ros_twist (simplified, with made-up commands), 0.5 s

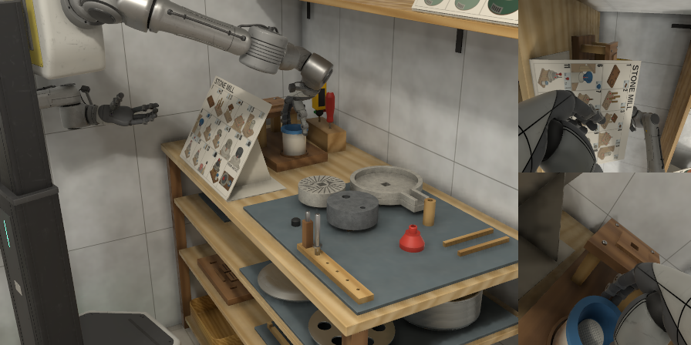R 696 -216 919, -1 0 -100, 24 97 0, 90, tips 10 -2 133, 26 104 136, 7 104 135, -12 47 60. L 295 62 1035, 20 -85 49, -84 11 53, 104, tips 9 10 133, 25 -112 135, 6 -113 135, -11 -113 131. Base. Camera -583 -1577 1520, 59 72 -37, 76 -65 -3

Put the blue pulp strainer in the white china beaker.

right_twist: {linear: {x: -0.028, y: -0.063, z: 0.086}, angular: {x: -0.07, y: -0.10, z: -0.20}}
right_gripper: {position: 0.071}
right_thumb: {thumb_x: 0.005, thumb_y: 0.037, thumb_z: 0.001}
right_index: {index_x: 0.000, index_y: 0.000, index_z: -0.002}
right_middle: {middle_x: 0.000, middle_y: -0.026, middle_z: 0.000}
right_ring: {ring_x: 0.002, ring_y: -0.004, ring_z: 0.017}
left_twist: {linear: {x: 0.001, y: 0.001, z: 0.000}, angular: {x: 0.00, y: 0.00, z: 0.00}}
left_gripper: {position: 0.104}
left_thumb: {thumb_x: 0.000, thumb_y: 0.000, thumb_z: 0.000}
left_index: {index_x: 0.000, index_y: 0.000, index_z: 0.000}
left_middle: {middle_x: 0.000, middle_y: 0.000, middle_z: 0.000}
left_ring: {ring_x: 0.000, ring_y: 0.000, ring_z: 0.000}
cmd_vel: {linear: {x: 0.000, y: 0.000}, angular: {z: 0.000}}
